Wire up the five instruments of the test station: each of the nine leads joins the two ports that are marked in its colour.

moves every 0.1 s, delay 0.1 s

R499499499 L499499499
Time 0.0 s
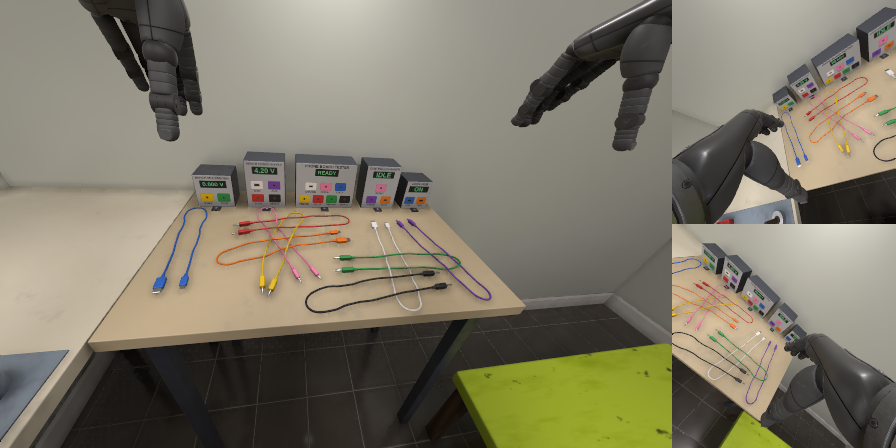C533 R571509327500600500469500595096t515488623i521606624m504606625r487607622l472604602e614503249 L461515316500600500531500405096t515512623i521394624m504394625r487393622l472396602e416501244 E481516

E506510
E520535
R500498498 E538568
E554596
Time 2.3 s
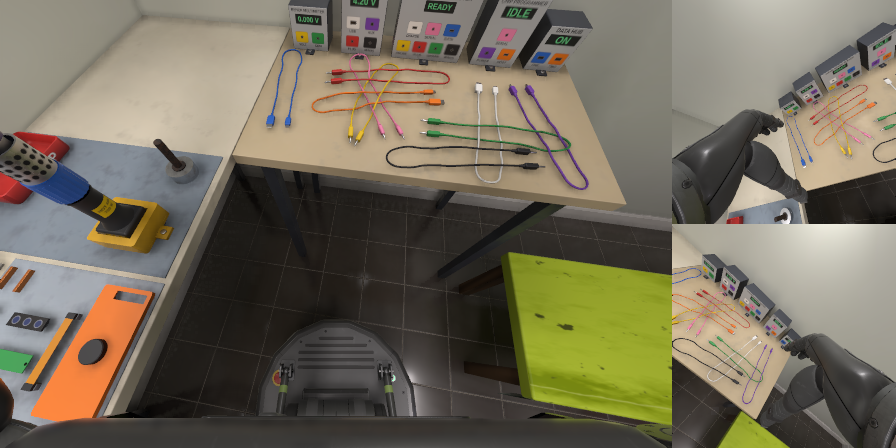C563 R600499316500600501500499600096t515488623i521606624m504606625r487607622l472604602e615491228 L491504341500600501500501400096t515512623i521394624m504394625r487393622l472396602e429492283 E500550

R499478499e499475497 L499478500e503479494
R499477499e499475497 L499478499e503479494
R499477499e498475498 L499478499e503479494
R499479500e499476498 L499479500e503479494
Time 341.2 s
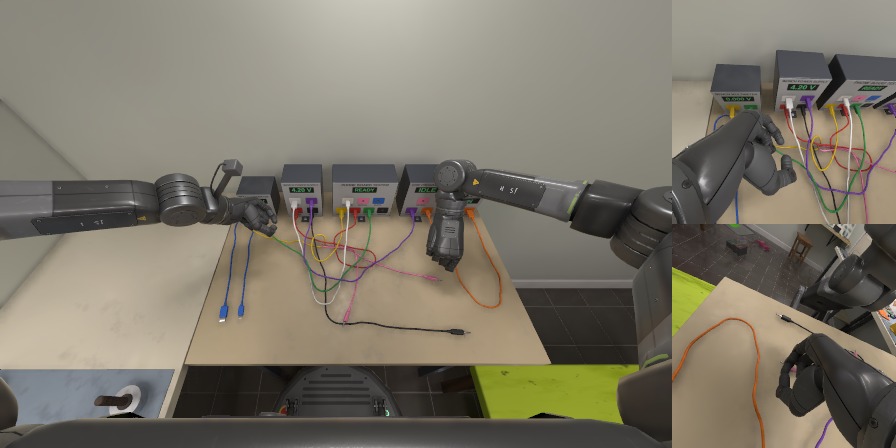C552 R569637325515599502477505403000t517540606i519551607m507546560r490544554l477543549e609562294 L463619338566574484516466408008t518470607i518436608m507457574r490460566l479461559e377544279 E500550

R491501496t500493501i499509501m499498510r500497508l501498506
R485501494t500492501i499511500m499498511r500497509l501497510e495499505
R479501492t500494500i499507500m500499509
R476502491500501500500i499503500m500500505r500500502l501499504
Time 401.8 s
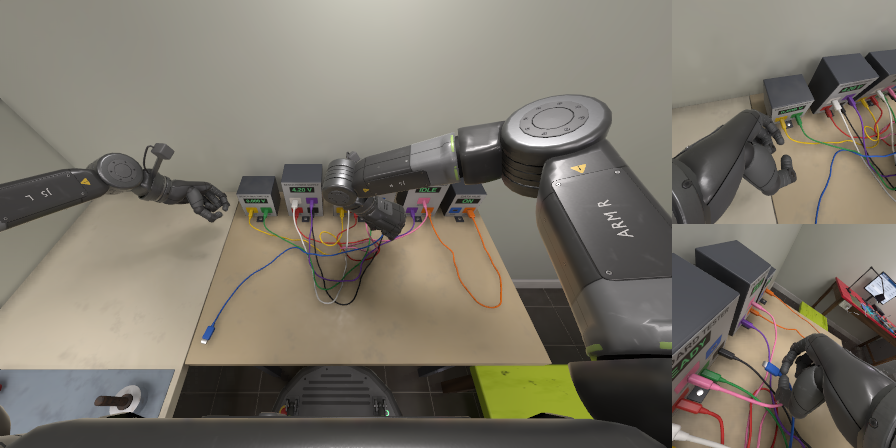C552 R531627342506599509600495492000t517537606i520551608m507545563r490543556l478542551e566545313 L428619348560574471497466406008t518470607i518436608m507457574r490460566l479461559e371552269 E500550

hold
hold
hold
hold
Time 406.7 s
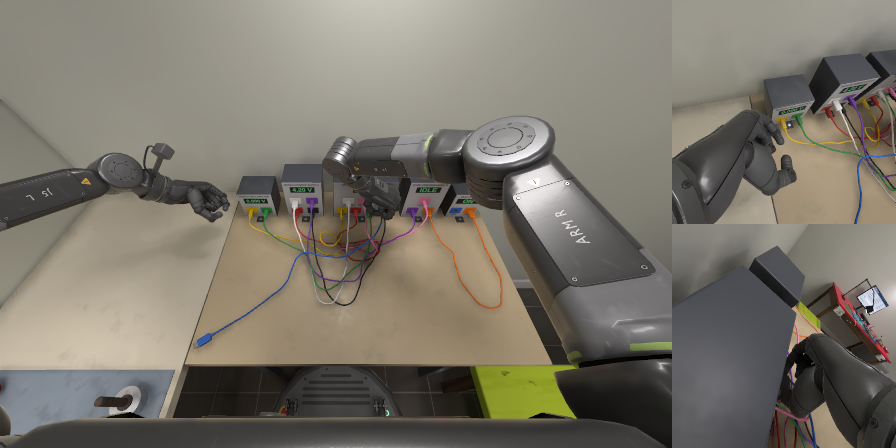C552 R531630353505600492600494493000t515538607i519552609m507545563r490543556l478542551e560551314 L428619347561574471497466406008t518470607i518436608m507457574r490460566l479461559e371552268 E500550

R501493473
R500494477t502508495
R500496483t502508496i496494496
R501497489
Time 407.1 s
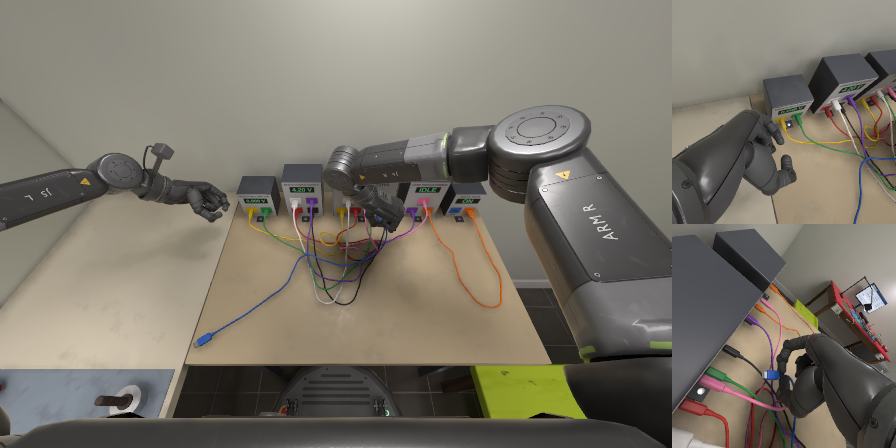C552 R532628344505600492600494493000t516538607i525550608m507546562r490543556l478542551e564548314 L428619348560574471497466406008t518470607i518436608m507457574r490460566l479461559e370552269 E500550

Rt503508496
R501499498i499492495
hold
hold
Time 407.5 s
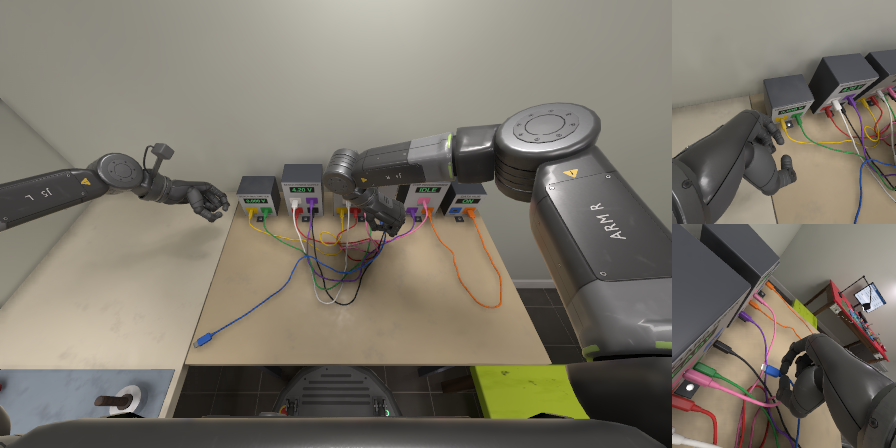C552 R532627341505600491600494493000t515538607i521551609m507546562r490543556l478542551e565548314 L428619348560574471497466406008t518470607i518436608m507457574r490460566l479461559e371552269 E500550

hold
hold
R501500504501500500500
R501501510502500499500
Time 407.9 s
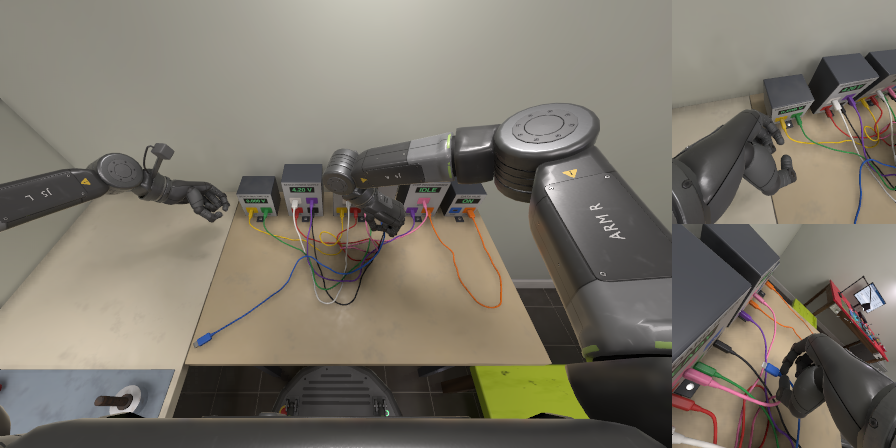C552 R531627342505600492600494493000t516538607i520552609m507546562r490543556l478542551e565548314 L428619348560574471497466406008t518470607i518436608m507457574r490460566l479461559e371552269 E500550

R501503517504500498500
R501504520504500498500
R501503516
R501501510
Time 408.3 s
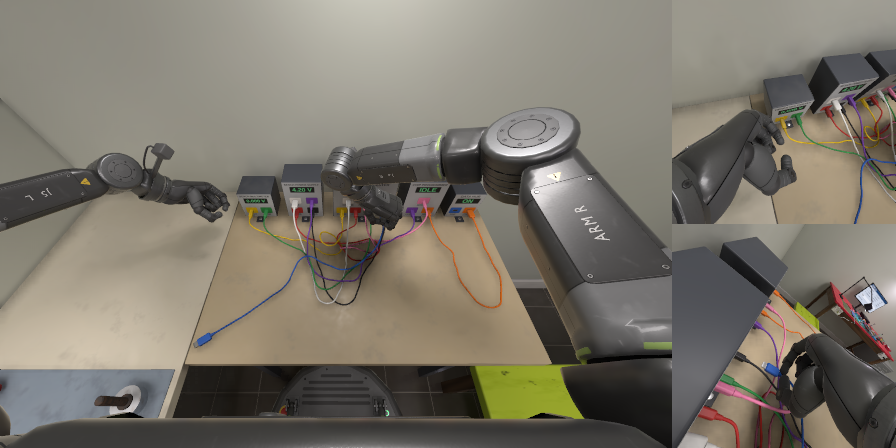C552 R532629350508600496599492492000t516538607i520552609m507546562r490543556l478542551e561550314 L428619348560574471497466406008t518470607i518436608m507457574r490460566l479461559e371552268 E500550

R501499504501499500500
hold
R501499499501500500500
hold
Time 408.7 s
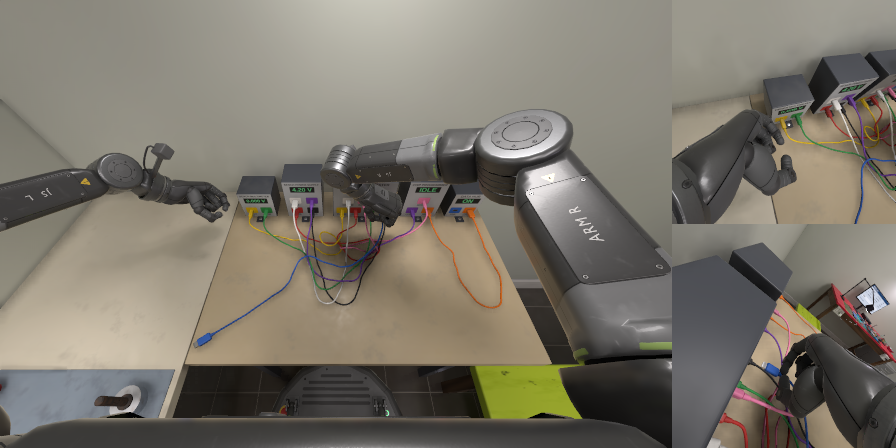C552 R532629351508600497599492493000t516538607i520552609m507546562r490543556l478542551e560550314 L428619348560574471497466406008t518470607i518436608m507457574r490460566l479461559e371552268 E500550

hold
R500499502500502501500
R500500505500505501500
R499501510499508501500
R499501514499508501500
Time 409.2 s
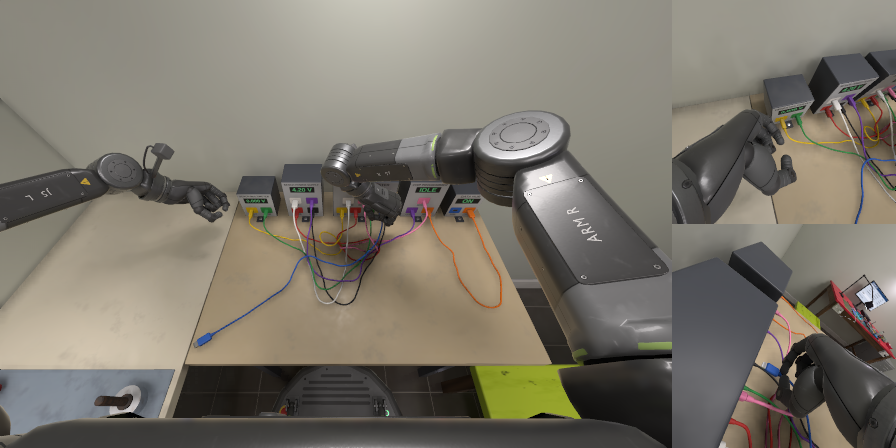C552 R532629352507600496599493490000t516538607i520552609m507546562r490543556l478542551e560551314 L428619348560574471497466406008t518470607i518436608m507457574r490460566l479461559e371552268 E500550

R499501514500505501500
R500500511m500500501
R501500507
R502499504
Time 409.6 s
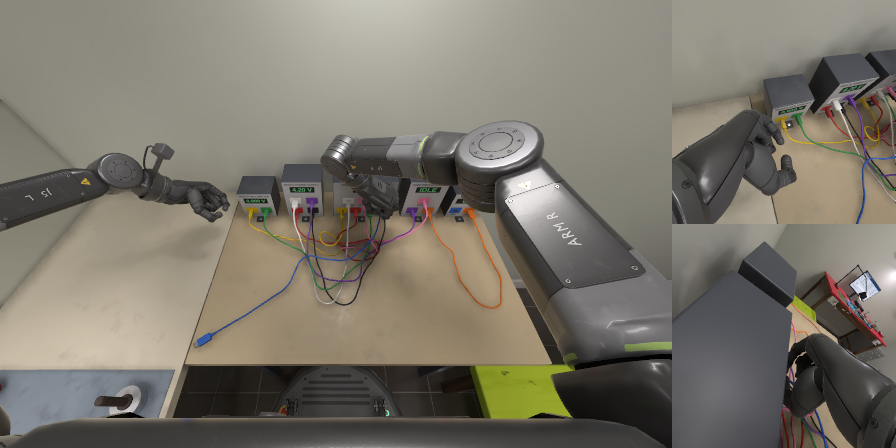C552 R531630358505600495598494482000t516538607i520552609m507546563r490543556l478542551e554554314 L428619348560574471497466406008t518470607i518436608m507457574r490460566l479461559e371552268 E500550

R501499502500499500500
R500498502500498500500
R501498504501497500500t503510494i501490493
R503497505501496500500t503511493i501489492
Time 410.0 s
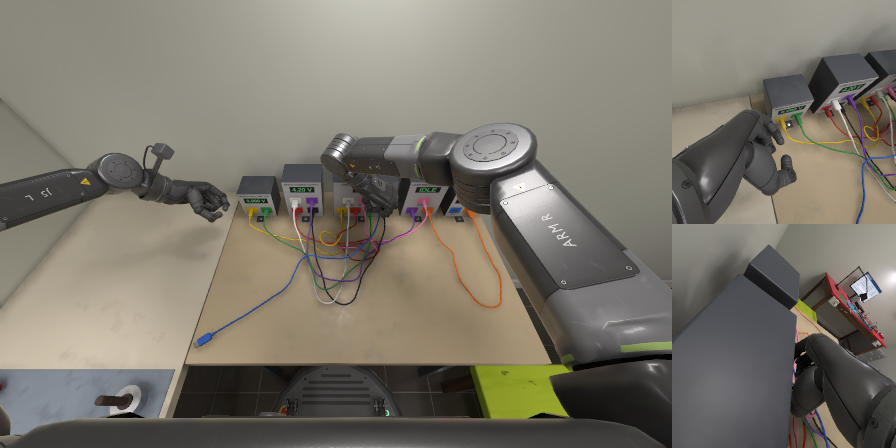C552 R531630359506600495598494484000t516538607i520552609m507546563r490543556l478542551e553554314 L428619348560574471497466406008t518470607i518436608m507457574r490460566l479461559e371552269 E500550

R504497505501495500500t504513492i502488491
R504497506501495500500t504514492i502486490
Rt505515491i503485489
hold
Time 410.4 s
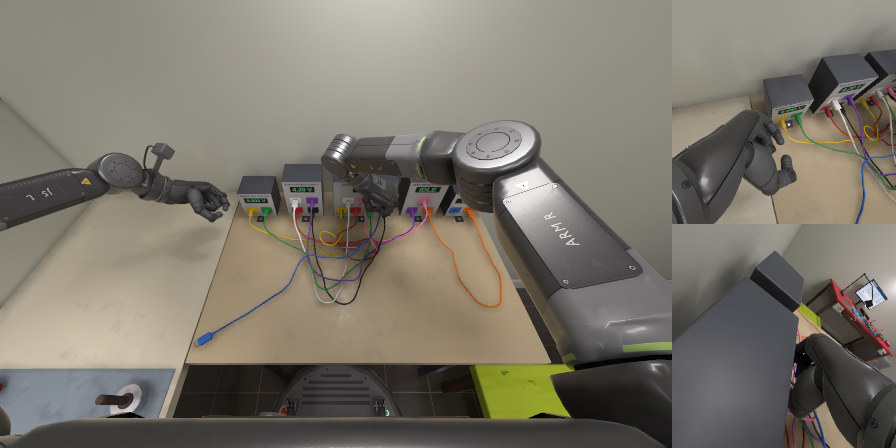C552 R531630361506600495599494490000t515538607i519552609m507546563r490543556l478542551e554554315 L428618348561574471497466406008t518470607i518436608m507457574r490460566l479461559e371552269 E500550

Rt505515491
hold
L502499500
L508499500500499500500
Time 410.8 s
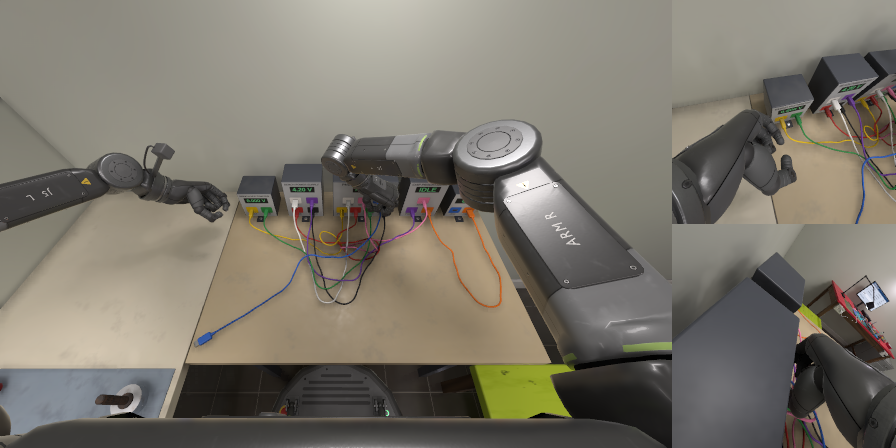C552 R531630361506600495599494490000t514538607i519552609m507546563r490543556l478542551e554554315 L428619348560574471497466406008t518470607i518436608m507457574r490460566l479461559e371552269 E500550

L516499500500497500500
L530499499500494500500e504492508
L542499499500491500500
L550499499500489500500
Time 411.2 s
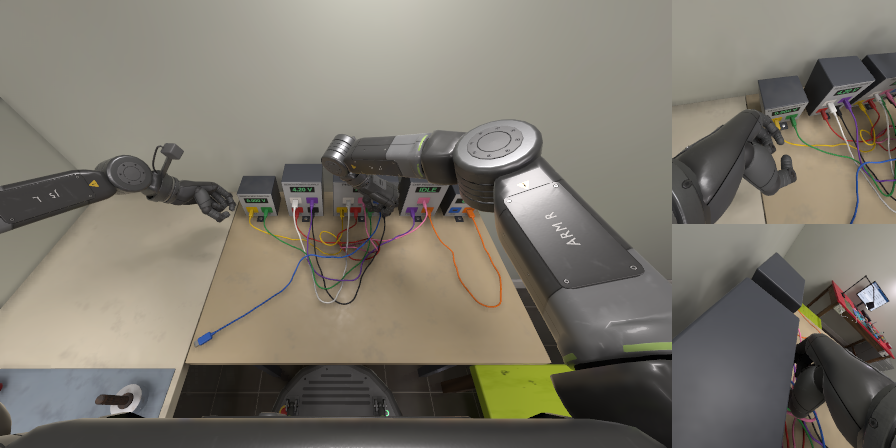C552 R531630360506600495599493490000t514538607i519552609m507546563r490543556l478542551e555553315 L437618348562574475503466406008t518470607i518436608m507457574r490460566l479461559e373548273 E500550

L552499499500489500500
L552500499500489500500
L551500499499488500500
L547499499499489500500
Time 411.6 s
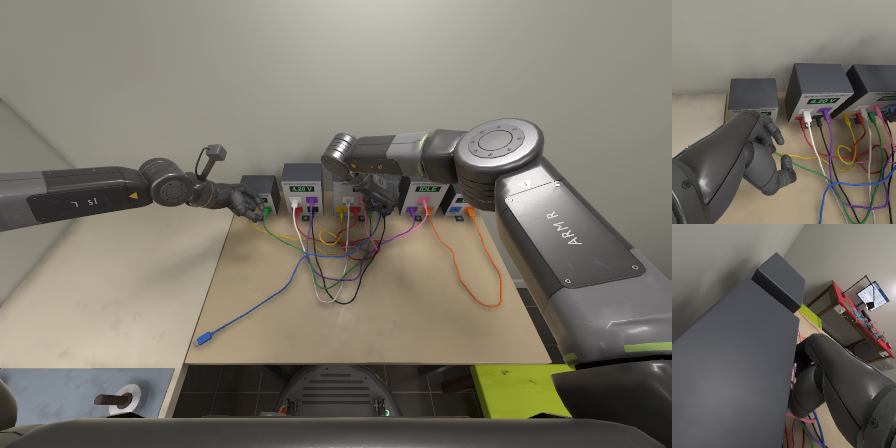C552 R531629360506600495599494490000t514538607i519552609m507546563r490543556l478542551e554553315 L458618347565574485517466407008t518470607i518436608m507457574r490460566l479461559e380543283 E500550

L540499500500490500500
L529499500500493500500
L518500500500495499500
L509499500
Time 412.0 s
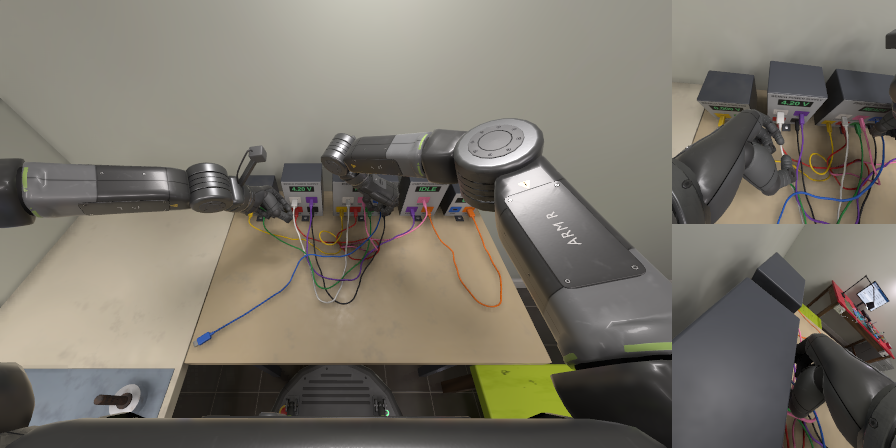C552 R531629360506600495599494490000t514538607i519552609m507546563r490543556l478542551e554553315 L472618347566574492527466410008t518470607i518436608m507457574r490460566l479461559e385545290 E500550

hold
hold
hold
hold
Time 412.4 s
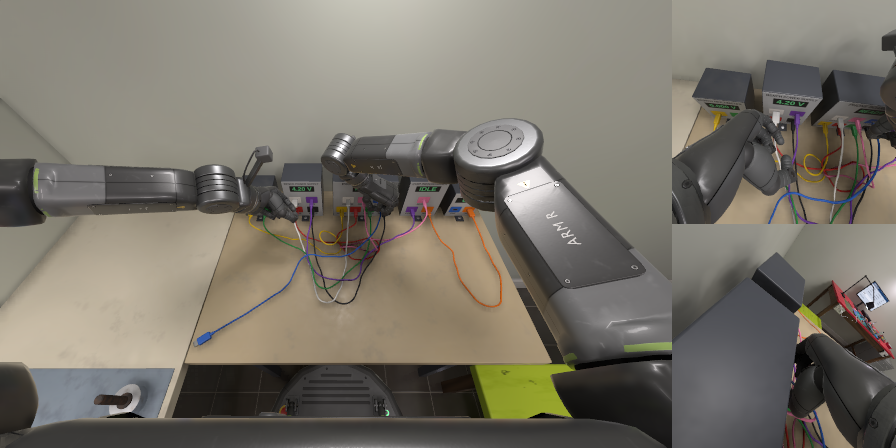C552 R531629360506600495599494490000t514538607i519552609m507546563r490543556l478542551e554553315 L474618347567574493529466411008t518470607i518436608m507457574r490460566l479461559e386546291 E500550

L501500501
L500501502
hold
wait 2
R502497507504499500500
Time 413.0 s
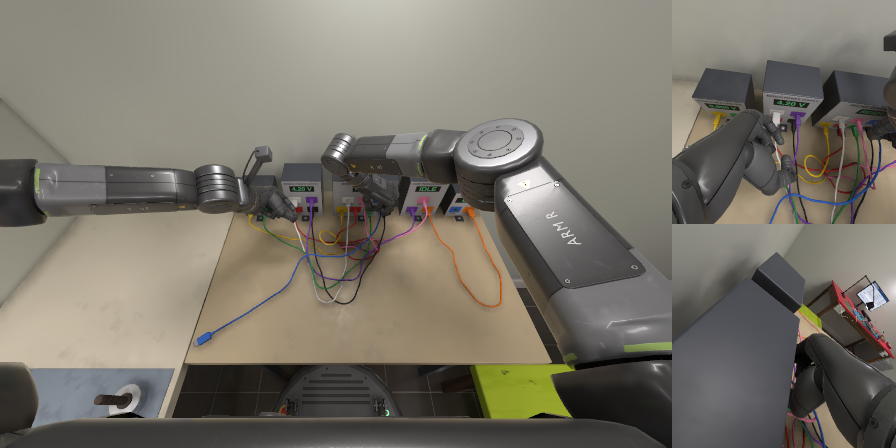C552 R531629360506600495599494490000t514538607i519552609m507546563r490543556l478542551e554553315 L474618348567574493529466411008t518470607i518436608m507457574r490460566l479461559e386546291 E500550

R502497509507499500500
R502497511509500499500
R502497512509500499500
R502498510506500500500
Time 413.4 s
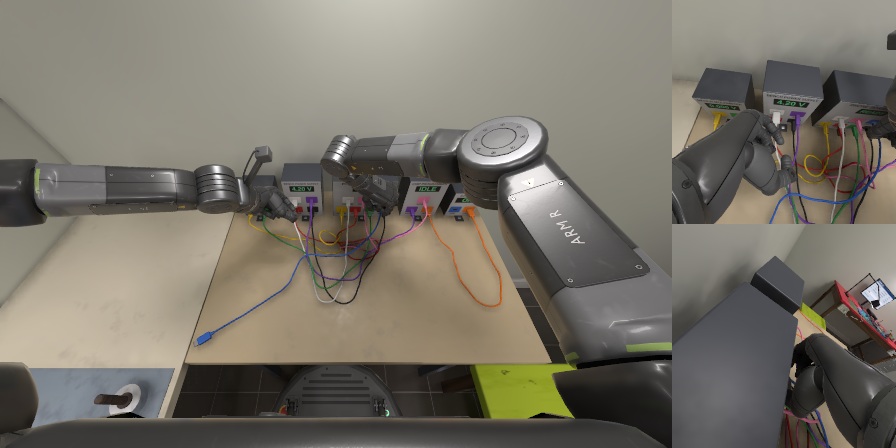C552 R531629362507600503599494491000t514538607i519552609m507546563r490543556l478542551e555552315 L474618348567574493529466411008t518470607i518436608m507457574r490460566l479461559e386546291 E500550

hold
R502498505502500500500
R502498500
hold
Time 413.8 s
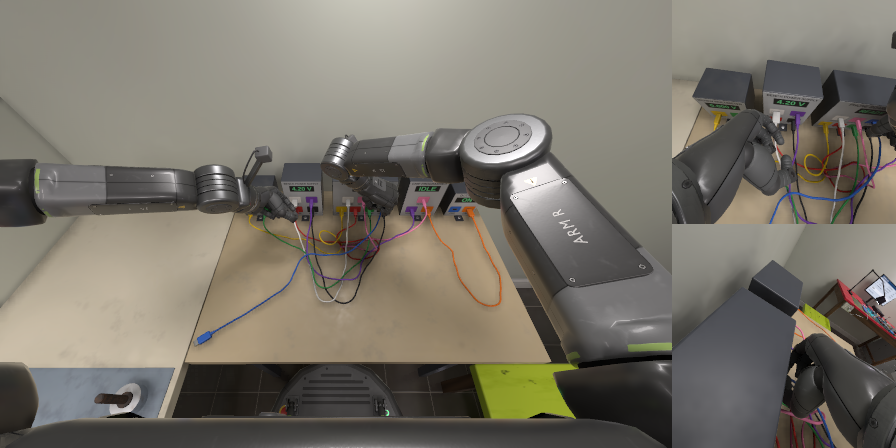C552 R531629362507599508599494491000t513539607i519552609m507546563r490543556l478542551e556551315 L474618348567574493529466411008t518470607i518436608m507457574r490460566l479461559e386546291 E500550

R502498500
hold
hold
R501499499496500500500 L494499500500501500500
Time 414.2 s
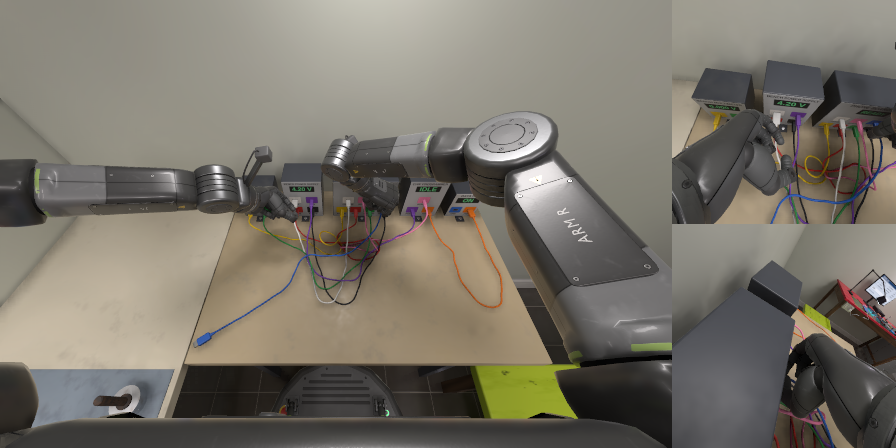C552 R531629361507599508599494491000t514538607i519552609m507546563r490543556l478542551e557551314 L474618348567574493529465411008t518470607i518436608m507457574r490460566l479461559e386546290 E500550

R501500497493501501500t505510494i502491492m500500502r500499502l500499501 L484499501
R501500497495501501500t504501498i500501496m500498506r500499504l501498505 L470499501500502500500e485493483
R501499496t503495500i499509499m500498508r500498508l501498507 L460499499500504500500e482491478
R501494495t502494500i498509499m499500506r500499505 L453498499500505501500e478499472
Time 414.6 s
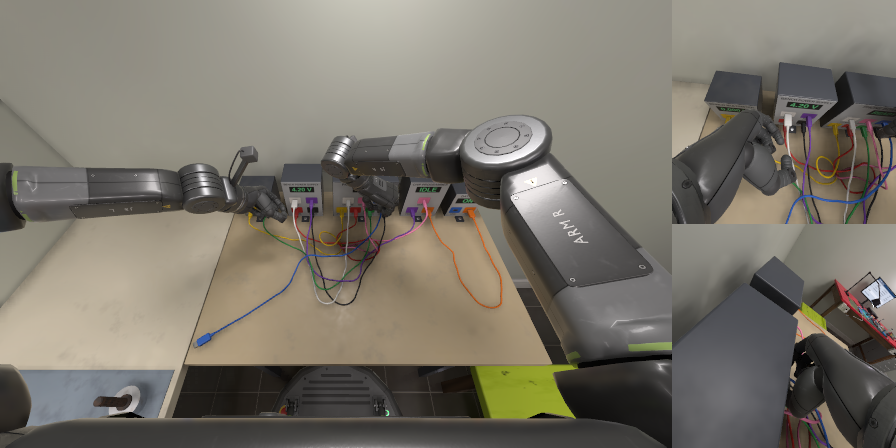C552 R531630360506600502599494490000t517537606i519555607m507544569r490541561l478540555e556552314 L462619348567574491526465410008t518470607i518436608m507457574r490460566l479461559e381544283 E500550

R501488494500499500500t501494501i499508501m499501504l500499504 L451499498500505501500e476508468
R496479489500497500500t500498500i499503500m500500502r500500502l500500502 L450499499500504500500e478509468
R490476483500494500500m500500502 L451499499501504500500e482507471
R483482480501488501500i500499500r500500502 L455498499501505501500e487505477
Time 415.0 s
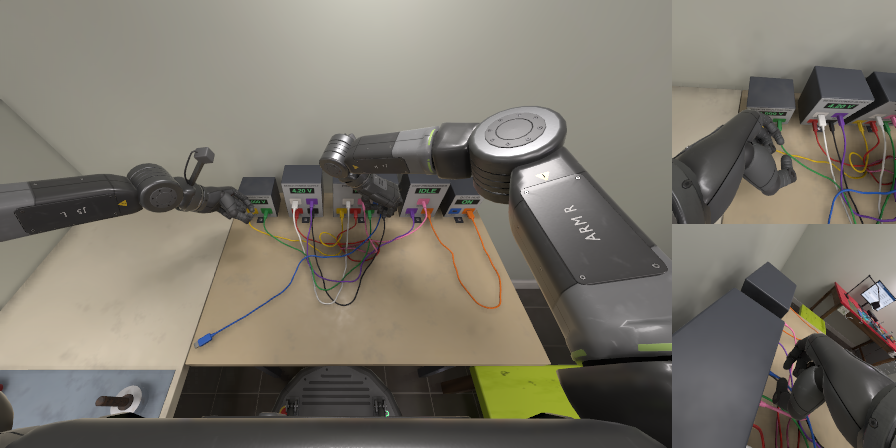C552 R529623356506600502600494495005t518533606i518562608m506544573r490541564l478539559e559546314 L441619348566574487521465408008t518470607i518436608m507457574r490460566l479461559e372547271 E500550

R477490478501483501500m500500501 L462497499500505501500
R474495478501481501500m500499501r500499501 L474498499
R473497478500481501500 L484500498500502500500
R473497479500481501500e489491499 L493499499
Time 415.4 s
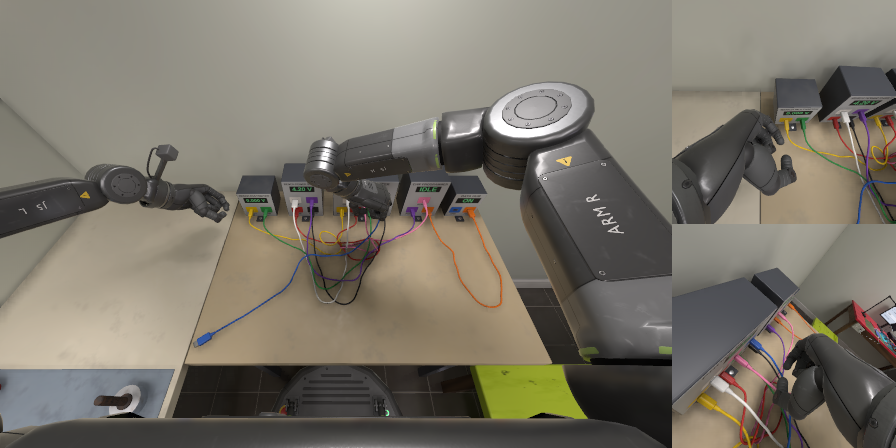C552 R518620347504600505598495521004t517533606i518561608m506543574r490540566l478539559e558541314 L429618348565574484516466408008t518470607i518436608m507457574r490460566l479461559e369549265 E500550

R474497479501481502500e488491499
R474497479501481502500
R474497479500482501500
R473497479500481501500
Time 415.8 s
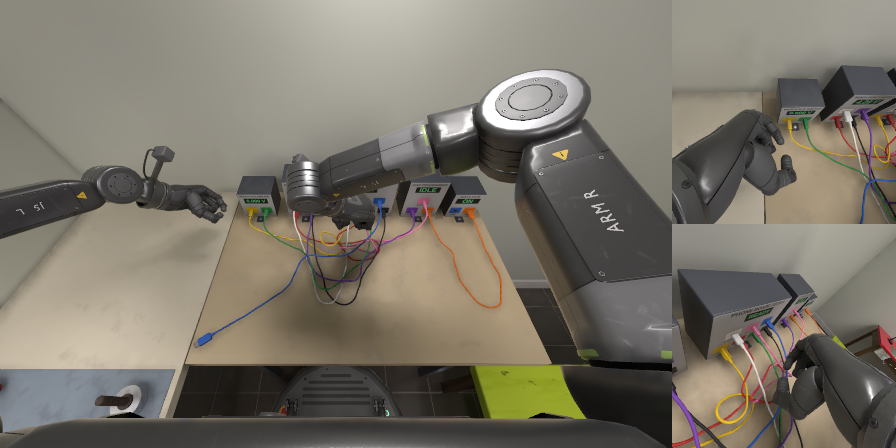C552 R508619340501600506590496544004t517533606i518561608m506543574r490540566l478539559e555539313 L428619348565574484516466407008t518470607i518436608m507457574r490460566l479461559e369549265 E500550

R474498478500481502500
R474498478500481502500
R474499479500481502500e493509501
R474501479500481502500e496523503
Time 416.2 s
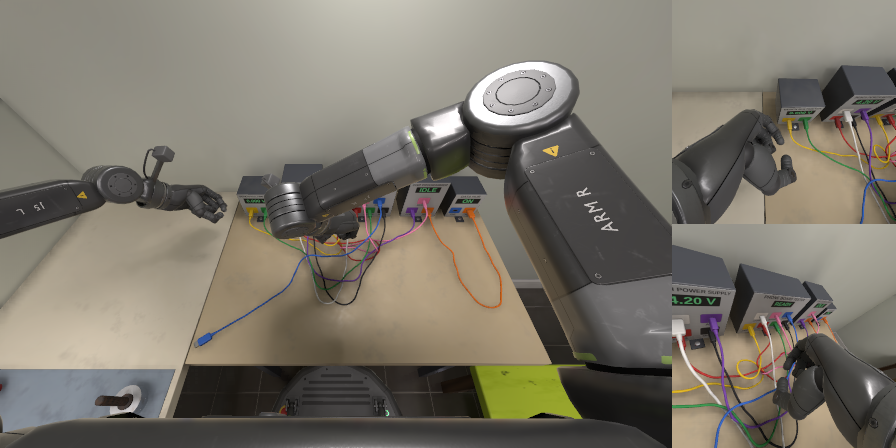C552 R495619331497600506572498569004t517533606i518561608m506543574r490540566l478539559e549538313 L428619348565574484516466407008t518470607i518436608m507457574r490460566l479461559e369549265 E500550

R474502479500481502500e497528503
R474502479500481501500e495528502
R473503479500481501500e493529501
R473505479500481502500e493530500 L501499499
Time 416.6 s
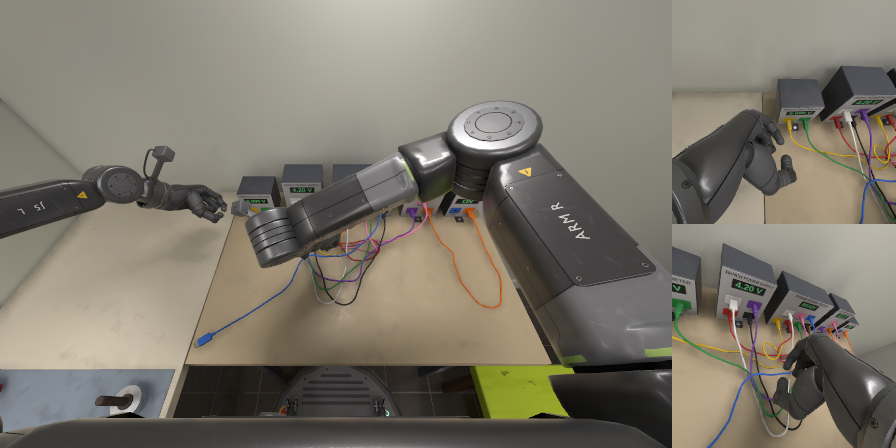C552 R483620322494600505550499587004t517533606i518561608m506543574r490540566l478539559e547550314 L428619348565574484516466407008t518470607i518436608m507457574r490460566l479461559e369549265 E500550

R474505479500481502500e492530498
R474506479499481502500e492530497
R474507479499481502500e491531495
R474509479499481501500e491532494
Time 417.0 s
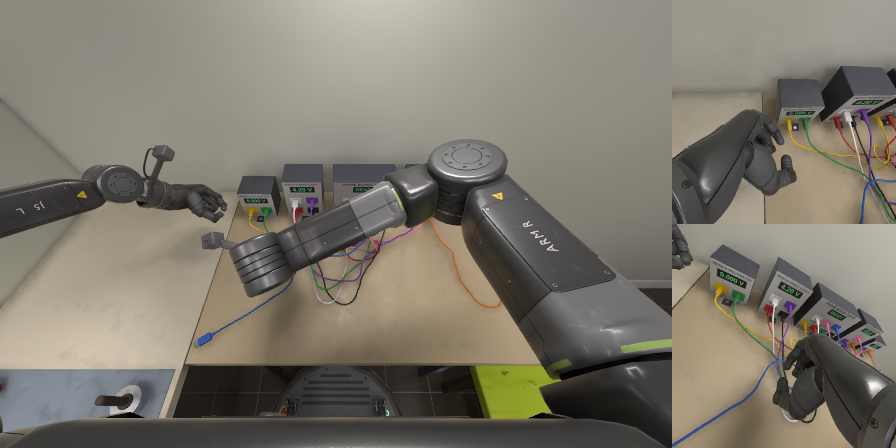C552 R473623314491600502528501596004t517533606i518561608m506543574r490540566l478539559e545559313 L428619348565574484516466407008t518470607i518436608m507457574r490460566l479461559e369549265 E500550

R473509479500481502500e490532492
R473510479500481502500e490531491
R473510479499481502500e490531490
R474511480499481501500e490531488
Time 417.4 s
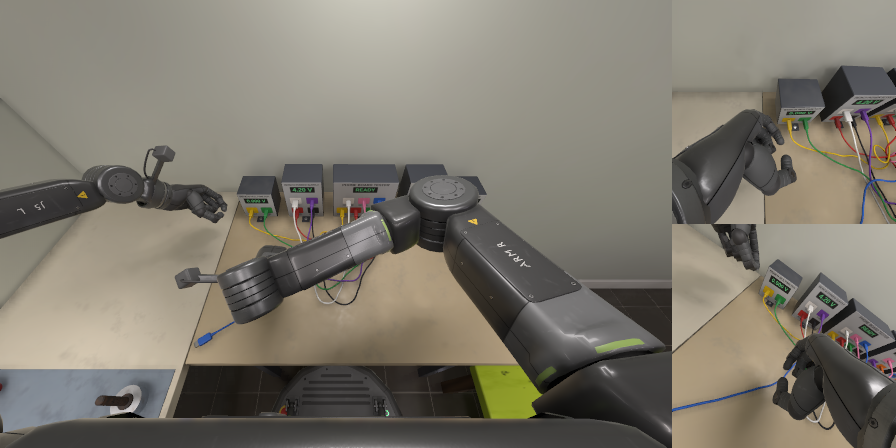C552 R460627305489599497496502600004t517533606i518561608m506543574r490540566l478539559e540576309 L428619348565574484516466407008t518470607i518436608m507457574r490460566l479461559e369549265 E500550

R474511480499481501500e490531486 L501498499
R473511479499481501500e490530485
R473512479499481501500e489528484
R473512480499481502500e489521486
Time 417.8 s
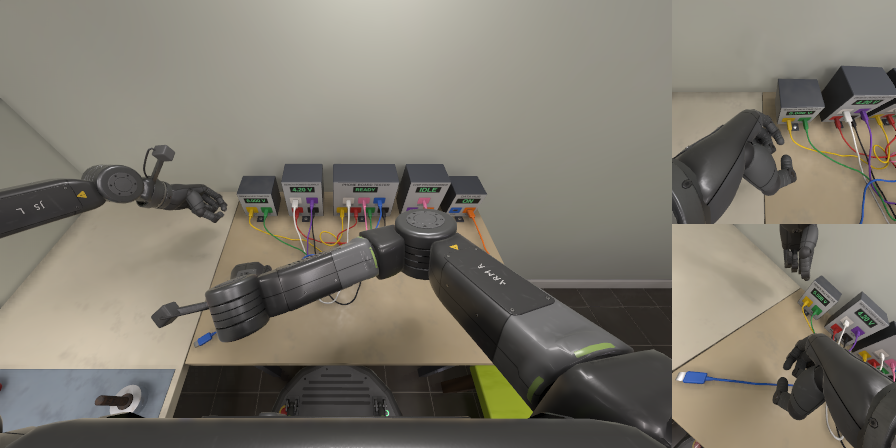C552 R450632297490599493472504596004t517533606i518561608m506543574r490540566l478539559e537585305 L428619348565574484516466407008t518470607i518436608m507457574r490460566l479461559e369549265 E500550

R474511480499481502500e489519486
R476510481499483501500e488514487
R480508484499486501500e489512488
R486506489499489501500e492510490
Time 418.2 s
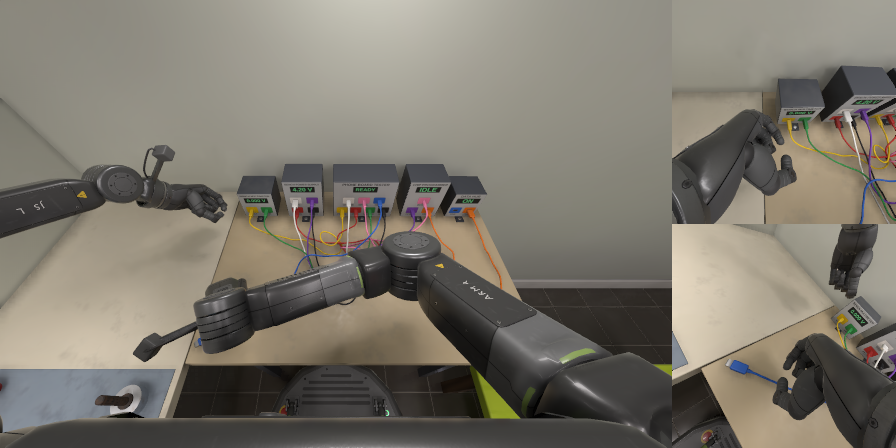C552 R438637289491599489447505584004t517533606i518561608m506543574r490540566l478539559e531595298 L428619348565574484516466407008t518470607i518436608m507457574r490460566l479461559e369549265 E500550

R492504493500493500500e495509492
R497501496
hold
R501499500
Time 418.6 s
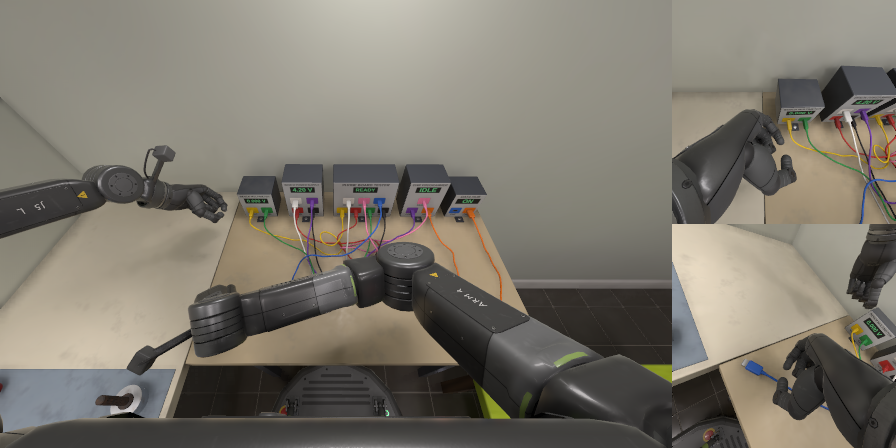C552 R436639287492599488441505581004t517533606i518561608m506543574r490540566l478539559e530597296 L428619348565574484516466407008t518470607i518436608m507457574r490460566l479461559e369549266 E500550

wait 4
L501498498
hold
hold
hold
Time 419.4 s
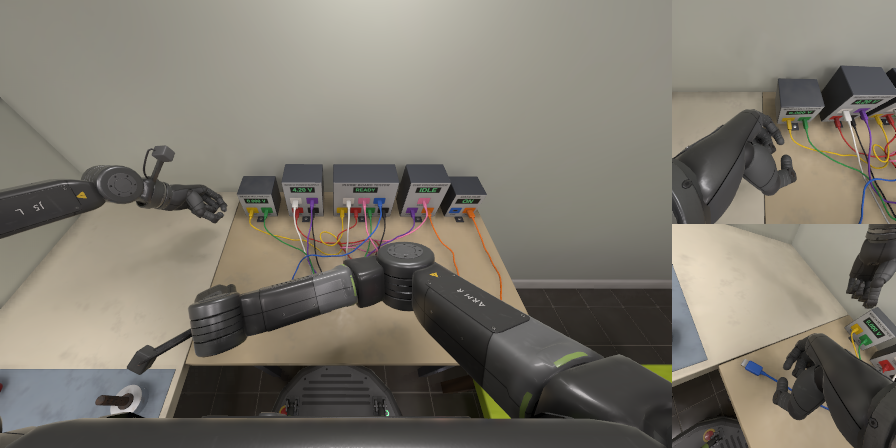C552 R436639287492599488441505581004t517533606i518561608m506543574r490540566l478539559e530597296 L428619348565574484516466407008t518470607i518436608m507457574r490460566l479461559e369549265 E500550

R498502497
R494505494
R491510492500501501500
R491513491e491513486
R494514493500501500500e494517484
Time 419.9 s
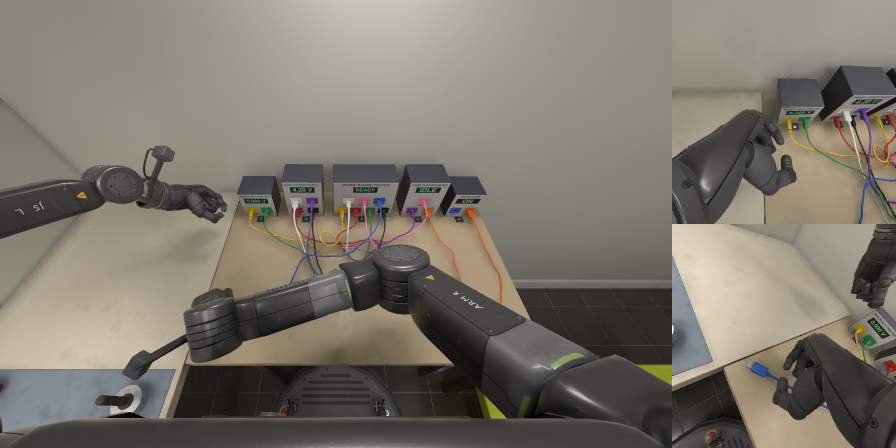C552 R433641285492599488442505581004t517533606i518561608m506543574r490540566l478539559e528598294 L428619348565574484516466407008t518470607i518436608m507457574r490460566l479461559e369549265 E500550

R498513497e497514487
R500510499e500508493
R501506500
hold
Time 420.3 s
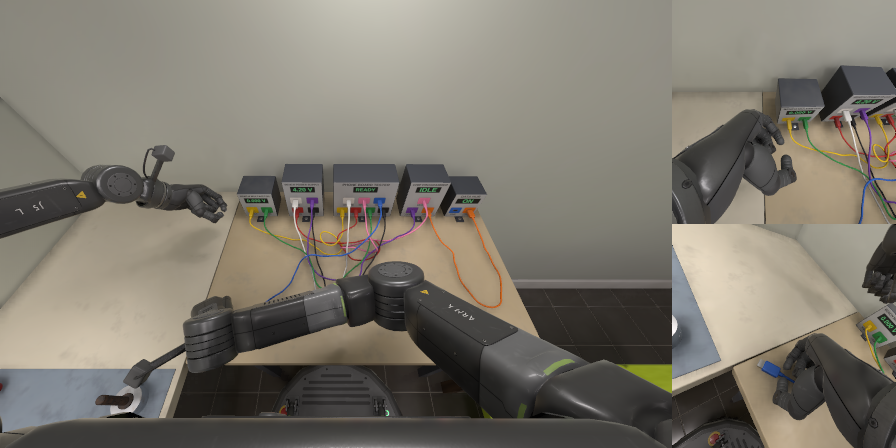C552 R431647283492599488443505582004t517533606i518561608m506543574r490540566l478539559e527603289 L428618348565574484516466407008t518470607i518436608m507457574r490460566l479461559e369549265 E500550

hold
hold
Rt500504500i501495500
hold
Rt500504500i500495500
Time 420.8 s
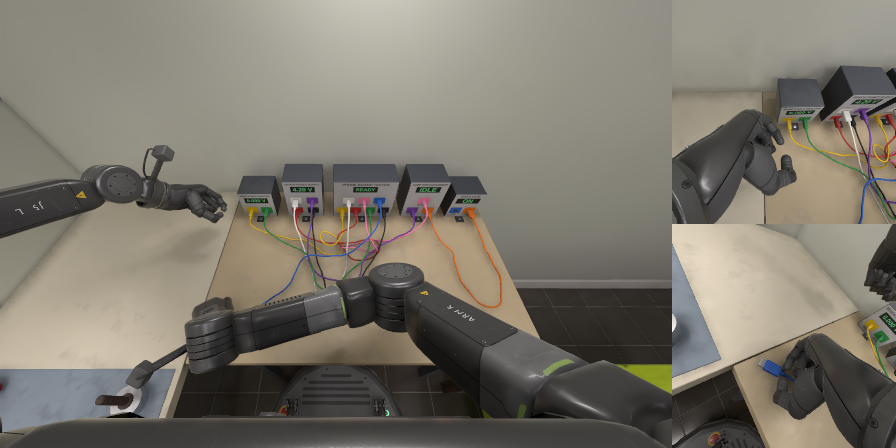C552 R431647283492599488443505582001t517535606i519559608m506543574r490540566l478539559e527603289 L428618348565574484516466407008t518470607i518436608m507457574r490460566l479461559e369549265 E500550

Ri500495500
Ri500495500
Rt500502500i501495499
Rt500500499i500498498
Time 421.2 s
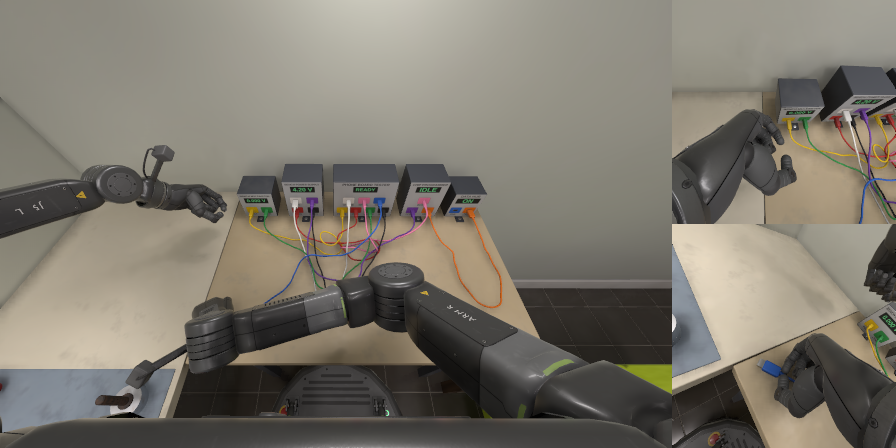C552 R431647283492599488443505582000t517537606i519554608m506543574r490540566l478539559e527603289 L428618348565574484516466407008t518470607i518436608m507457574r490460566l479461559e369549265 E500550

Rt501503498i501495497m500500498r500500498l501500499
Rl501500498
Rm500500497r500500497l500500498
Rt500505498i501495498l500500498
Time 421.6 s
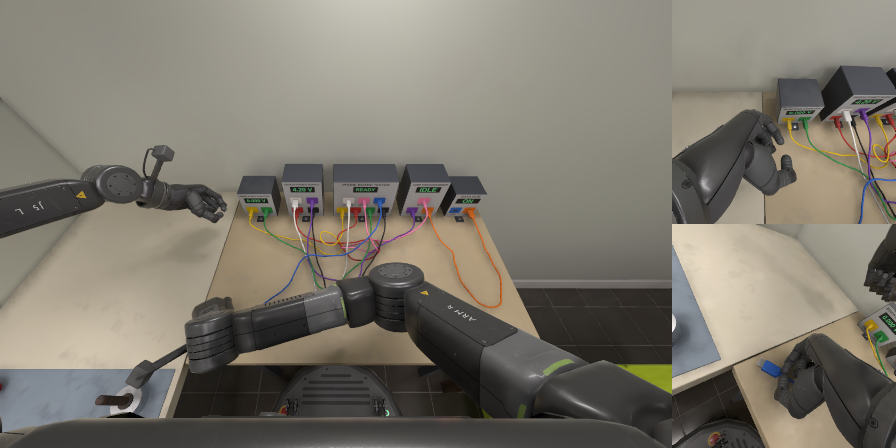C552 R431647283492599488443505582000t518537606i519552607m506543572r490540564l479540558e527603289 L428618348565574484516466407008t518470607i518436608m507457574r490460566l479461559e369549265 E500550

Rm500500497r500501498l500500498
R501498499t500506497i501494497r500501498
R501496499t500507497i501493496m500501498l500501498
R501491500t501508496m500501498r500501498
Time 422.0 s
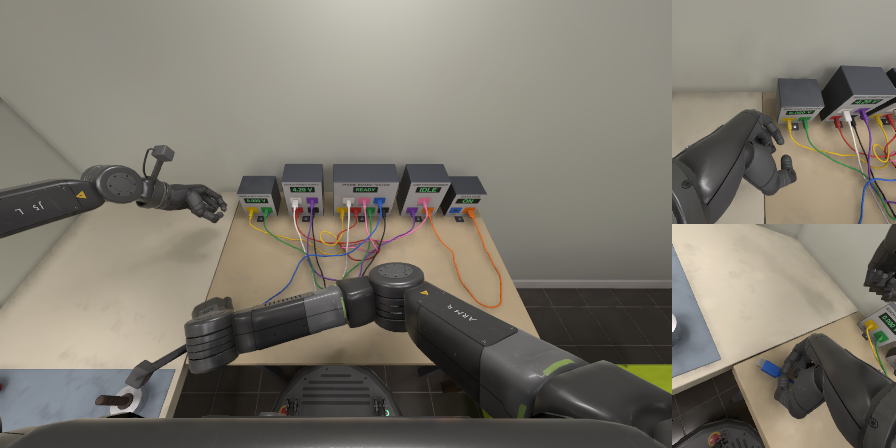C552 R431647283492599488443505582000t517537606i519552608m506543569r490541561l479540556e527603289 L428618348565574484516466407008t518470607i518436608m507457574r490460566l479461559e369549265 E500550

R501484500t501509496i502492495
R501483500
R501485499t501510495i502490494m500500499r499500499l500500499
R501490499
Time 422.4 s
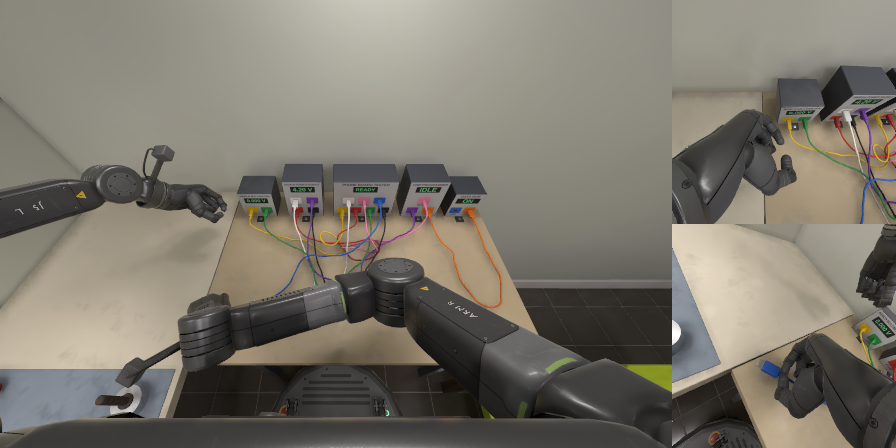C552 R431641283492599488443505582000t518537607i520552609m506544567r490541560l478541554e526601291 L428618348565574484516466407008t518470607i518436608m507457574r490460566l479461559e369549265 E500550

Rt502511494i502489493m500500498r500501498l500500499
Rt501512493i502488492
hold
Rt502513492i503487491m500500499r500500499l501501499
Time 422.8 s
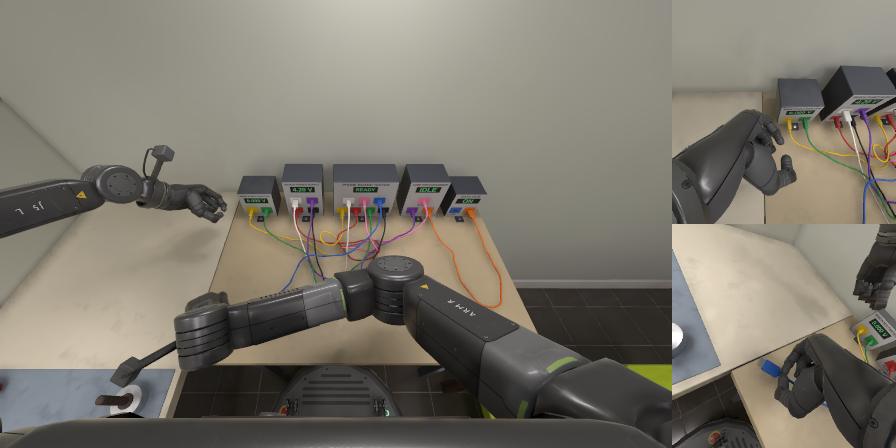C552 R431640283492599488443505582000t518537606i519552609m506544565r490542558l478541553e526601291 L428618348565574484516466407008t518470607i518436608m507457574r490460566l479461559e369549265 E500550

R502498501499501500500
R505497502499504501500t502514492i503486490m500501498r500501499l500501499 L501499500
R511496504500509501500
R518495506500514501500e508508497
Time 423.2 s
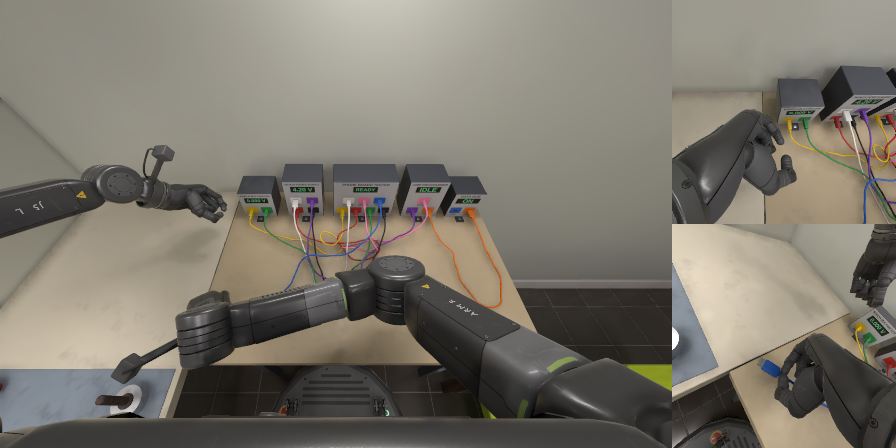C552 R433639284490599488446505584000t518537606i519552609m507545564r490543557l478542552e527601291 L428618348565574484516466407008t518470607i518436608m507457574r490460566l479461559e369549265 E500550

R522494508499517502500
R524493509499518502500e511501504
R524493509499519502500e509495508
R524493509499519502500t502515491r499500499l500500499e508491510
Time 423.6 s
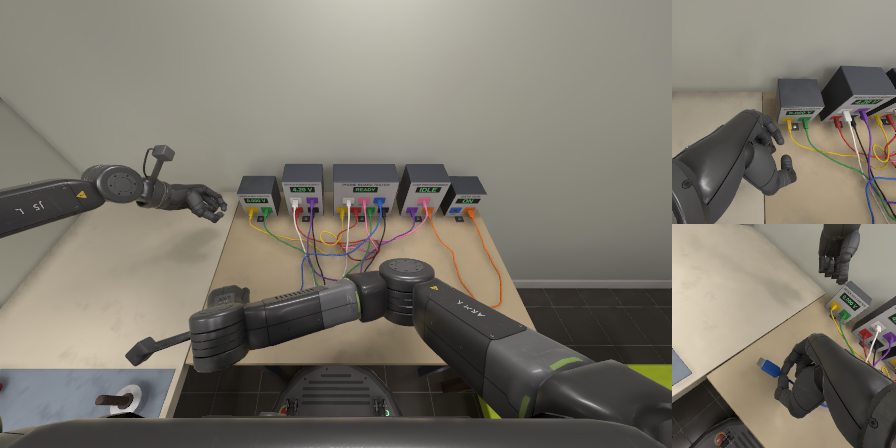C552 R442637288484598490471505596000t518537607i519552609m507545563r490543557l478542552e532602293 L428618348565574484516466407008t518470607i518436608m507457574r490460566l479461559e369549265 E500550

R526493509500520502500e508492510
R527493508500520502500e508491510
R530494507500520501500e510493509
R531494506500519501500e510491509
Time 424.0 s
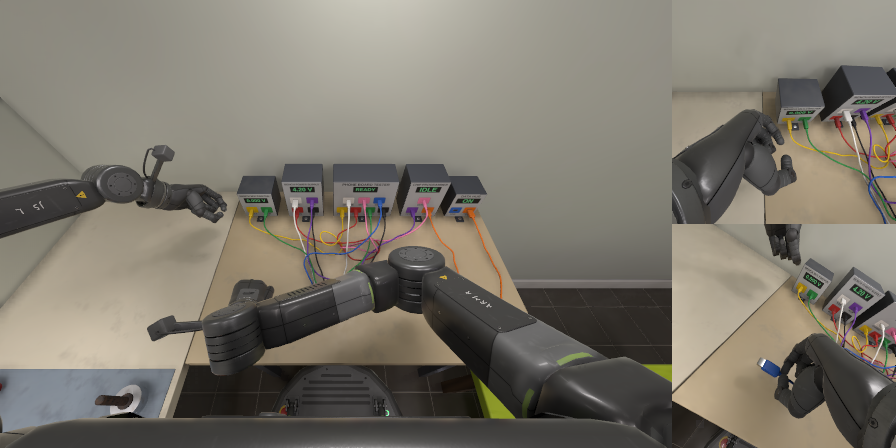C552 R453634292479598495500505600000t518538606i519552609m507545563r489543556l478542551e537599297 L428618348565574484516466407008t518470607i518436608m507457574r490460566l479461559e369549265 E500550

R534495505500519501500e512493508
R535495504500519501500e512493508
R536496504500520500500e511484513
R535496504500520500500e508467521
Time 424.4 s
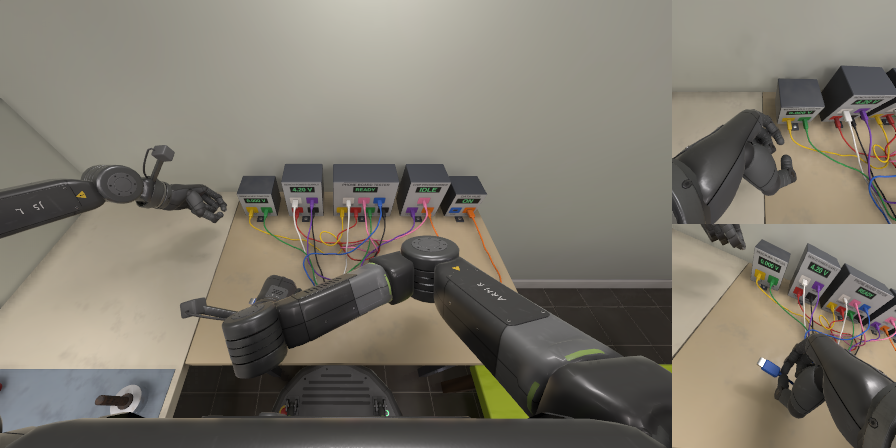C552 R467632294476597501528505596000t518538606i519552609m507545563r489543556l478542551e543595301 L428618348565574484516466407008t518470607i518436608m507457574r490460566l479461559e369549265 E500550

R535495504500520500500e506456524
R536495504500519500500e506457521
R536495504500520500500e507464516
R535496504500520500500e508471511
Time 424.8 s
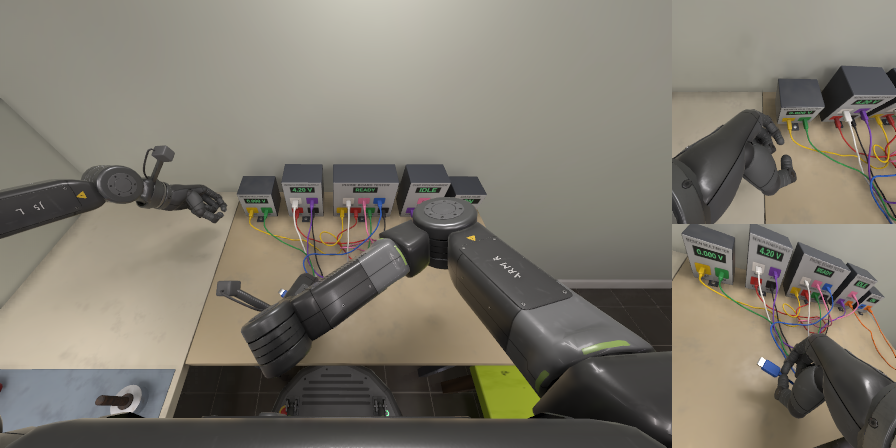C552 R482631296477597509554505584000t518538606i519552609m507545563r489543556l478542551e546579309 L428619348565574484516466407008t518470607i518436608m507457574r490460566l479461559e369549265 E500550

R532496505500520500500e507476508
R530497505499519500500e510479507
R528498506499519500500e510485505
R527498506500520500500e510487504
